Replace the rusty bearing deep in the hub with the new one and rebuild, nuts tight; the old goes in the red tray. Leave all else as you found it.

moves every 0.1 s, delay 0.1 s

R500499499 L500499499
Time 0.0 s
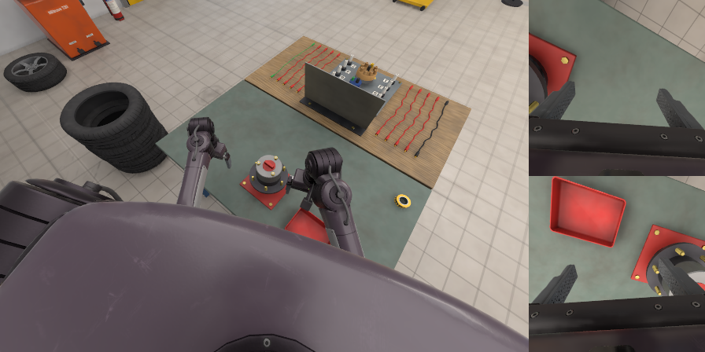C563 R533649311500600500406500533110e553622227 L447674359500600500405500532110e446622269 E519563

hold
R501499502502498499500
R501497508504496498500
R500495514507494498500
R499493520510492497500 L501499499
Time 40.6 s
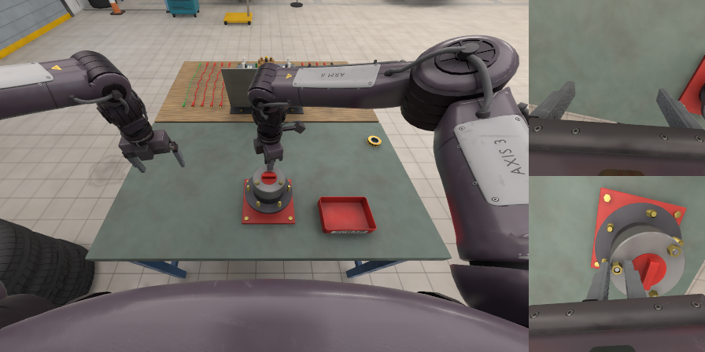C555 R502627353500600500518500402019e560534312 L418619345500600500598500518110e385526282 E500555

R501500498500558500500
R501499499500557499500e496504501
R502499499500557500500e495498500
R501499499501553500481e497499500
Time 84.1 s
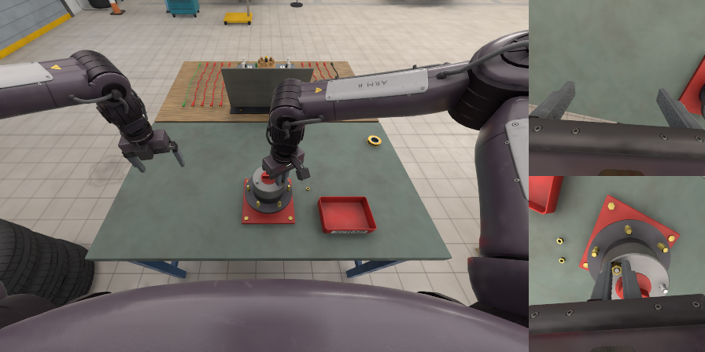C555 R512628337500600500419500441012e575531309 L418619345500600500598500518110e385526282 E500555

R501499499500443500500e492486498
R501499499500443500500
R501499499500443500500e491486497
R501499499500443500500
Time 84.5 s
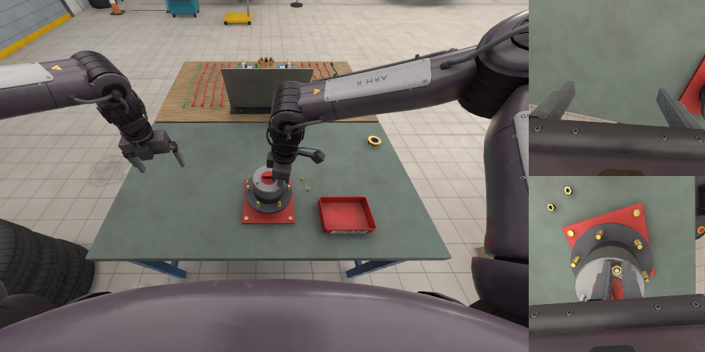C555 R512628337500600500492500400012e572525308 L418619345500600500598500518110e385526283 E500555

R501499499500442500500e489485496
R501499499500442500500
R501499499500443500500
R501499499500443500500e495497500
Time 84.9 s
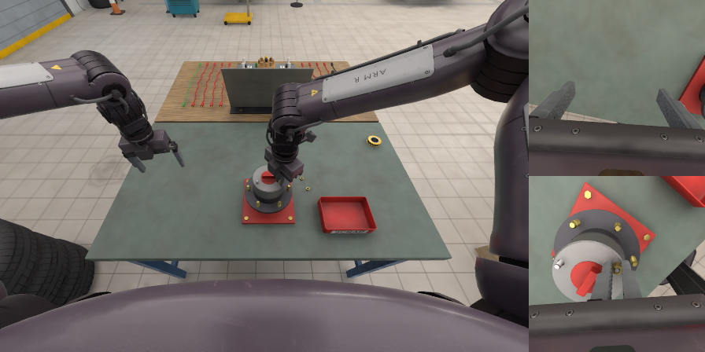C555 R512628337500600500571500430012e568518306 L418619345500600500598500518110e385526283 E500555

R501499499499443500500e500503502
R501499499499443500500e499504502
R501499499500443500500e497500500
R501499499500442500500e498500500
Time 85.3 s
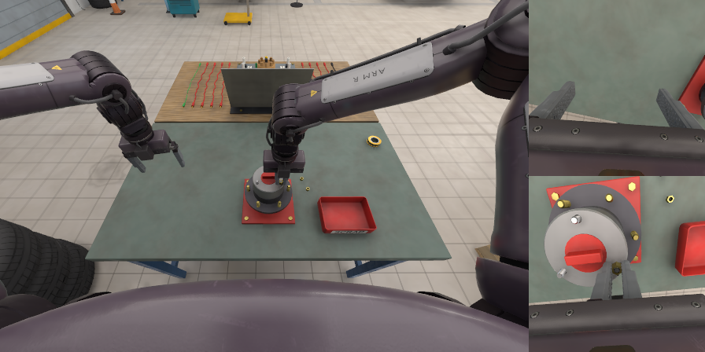C555 R512628337500600500600500509012e568517306 L418619345500600500598500518110e385526283 E500555

R501499499500442500500e499501501
R501499499500442501500e499501501
R501499499499443500500e499501501
R501499499500443500500e497500500
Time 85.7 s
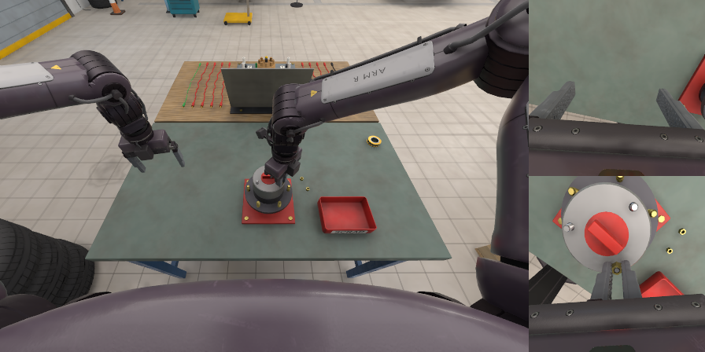C555 R512628337500600500557500582012e567516306 L418619345500600500598500518110e385526283 E500555

R501499499500442500500e499501501
R501499499500442500500e499502501
R501499499499443500500e498500501
R501499499499443500500
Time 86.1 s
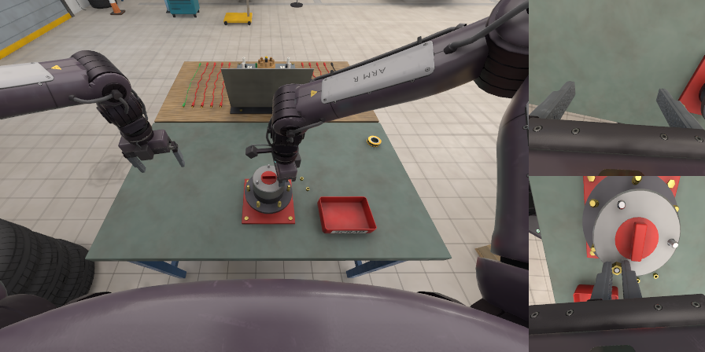C555 R512627337500600500474500596012e567516306 L418619345500600500598500518110e385526283 E500555

R501499499499447500500
R501499499500467500500
R501499499500488500500
hold
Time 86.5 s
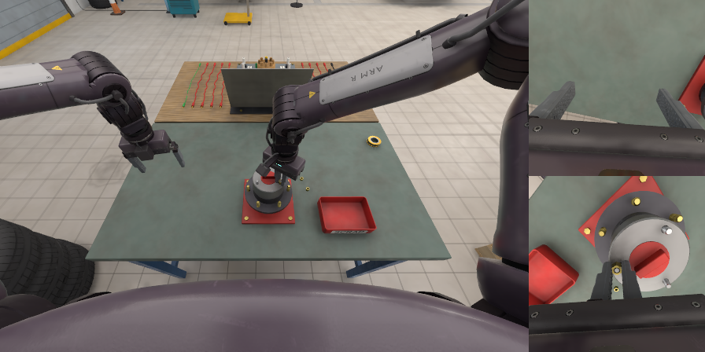C555 R512628337500600500417500556012e565513305 L418619345500600500598500518110e385526283 E500555

hold
R501499499500500500510
R501499499500500500507
hold
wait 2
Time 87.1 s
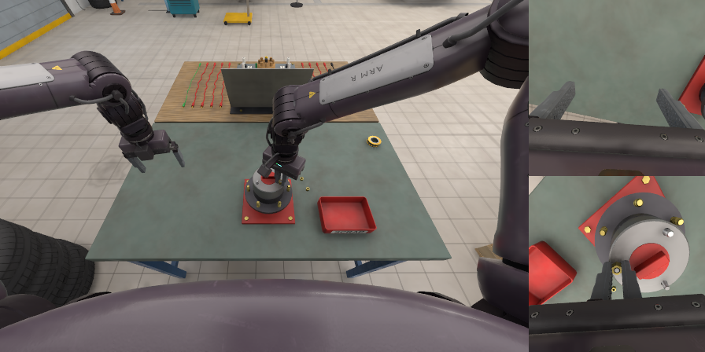C555 R512628337500600500416500554012e565513304 L418619345500600500598500518110e385526283 E500555

hold
R501499498500504500500
R501499498500525500500
R501500498500546500500
